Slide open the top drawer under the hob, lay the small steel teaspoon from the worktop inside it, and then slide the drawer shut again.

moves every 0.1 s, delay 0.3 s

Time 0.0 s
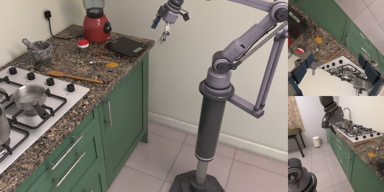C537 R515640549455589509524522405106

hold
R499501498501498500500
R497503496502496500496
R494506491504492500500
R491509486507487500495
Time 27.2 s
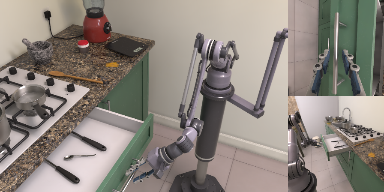C537 R493724420424564493436428528032

hold
hold
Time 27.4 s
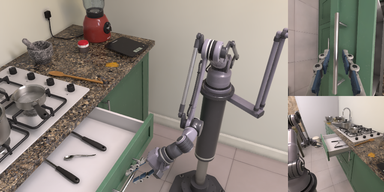C537 R493724420424564493436428528032

hold
hold
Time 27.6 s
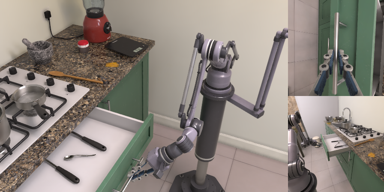C537 R493724420424564493436428528011

hold
R495500502
R489500505
R478500510
R469500514
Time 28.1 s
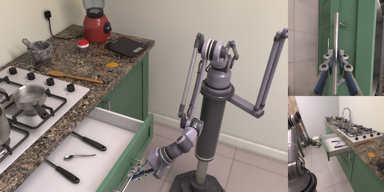C537 R493724420424564493436428528011

R460500518
R456500520
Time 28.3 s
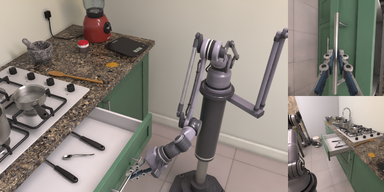C537 R490724421424564492436428528011

R453500521
R454500521
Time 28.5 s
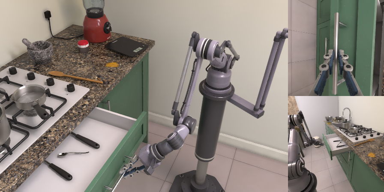C537 R483724424424565492436428528011

R455500520
R456500520
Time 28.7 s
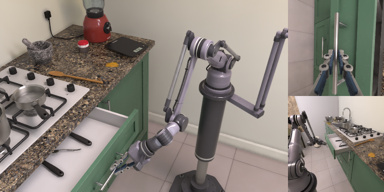C537 R473723429424564492436428528011

R455500520
R455501520
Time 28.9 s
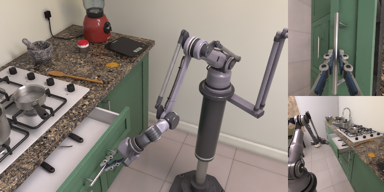C537 R463723433424564492436428528011

R457501519500500499500
R460501517
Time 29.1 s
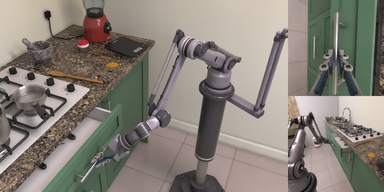C537 R453723438424564492436428528011

R466501515
R472501511
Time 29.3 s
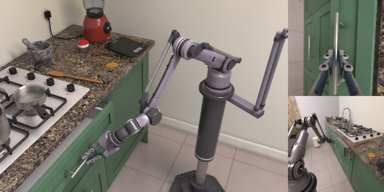C537 R444723442424564492436428528011

R480501508
R486501505
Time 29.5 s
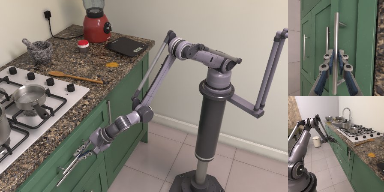C537 R435723446424565492436429528011

R491501503
R494501501
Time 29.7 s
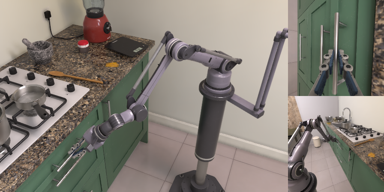C537 R429723449424565492436429528011

R497501500
R499501499
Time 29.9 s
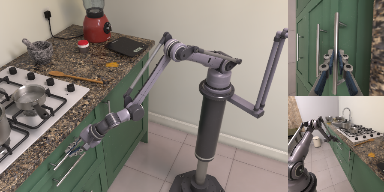C537 R426723450424565492436428528011

hold
hold
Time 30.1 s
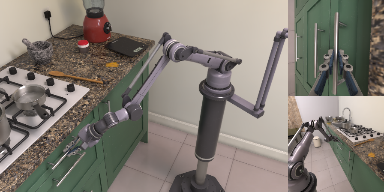C537 R425723451424565492436428528011

R500500500500500500518
R502500500500500500523
hold
R502500500
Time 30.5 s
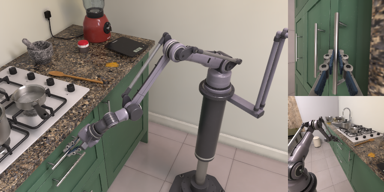C537 R425723451424565492436428528012

hold
R501499500
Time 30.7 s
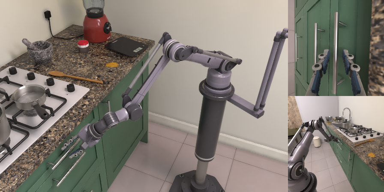C537 R425723451424564492436428528034

R503497500
R507495500
R513490501
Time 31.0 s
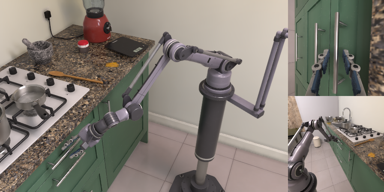C537 R425723451424565492436428528034

R519484502500500500507
R524479503
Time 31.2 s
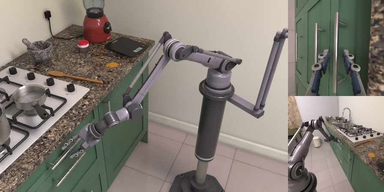C537 R426723451424565492436428528034

R528476502500500500520
R531474502
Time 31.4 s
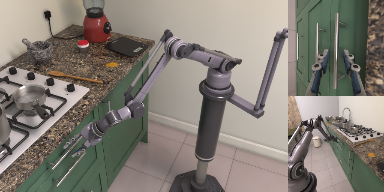C537 R429721451424565492436428528034

R530474503500500500508
R523480502
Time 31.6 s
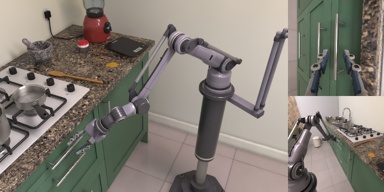C537 R434716452424565492436428528041

R515487501
R507494501
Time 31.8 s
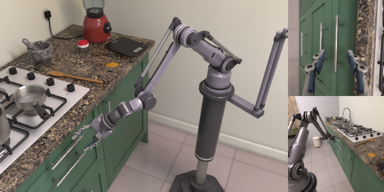C537 R441710452424565492436428528054

hold
hold
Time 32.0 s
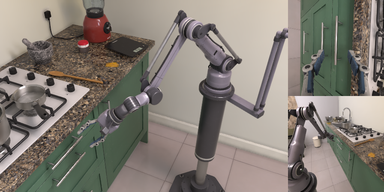C537 R446705453424565492436428528060

hold
hold
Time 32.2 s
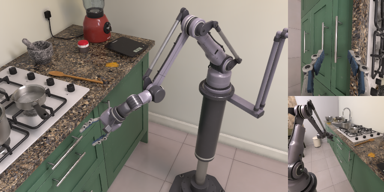C537 R448704453424565492436428528060

hold
hold
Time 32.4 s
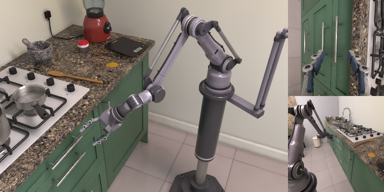C537 R448704453424565492436428528060

hold
hold
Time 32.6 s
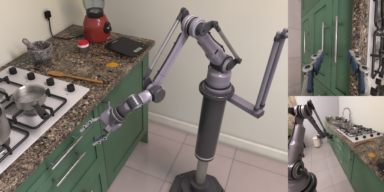C537 R448704453424565492436428528060

hold
hold
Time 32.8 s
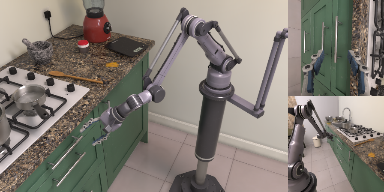C537 R448704453424565492436428528060

hold
hold
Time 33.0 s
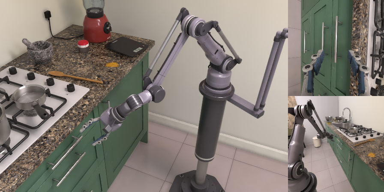C537 R448704453424565492436428528060

done
